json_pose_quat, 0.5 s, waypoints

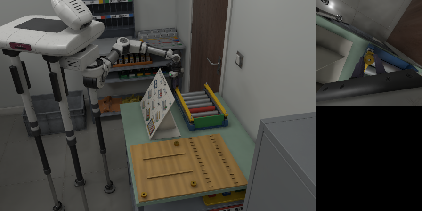R 605 461 109, 0 0 -100, 33 94 0, 27. Base. Camera 1137 -1371 1169, -29 79 -54, 94 33 -2
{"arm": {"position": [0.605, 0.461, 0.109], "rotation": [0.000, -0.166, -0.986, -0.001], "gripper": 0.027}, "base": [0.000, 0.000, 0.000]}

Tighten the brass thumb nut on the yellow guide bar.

{"arm": {"rotation": [0.000, -0.482, -0.876, -0.001], "gripper": 0.017}}
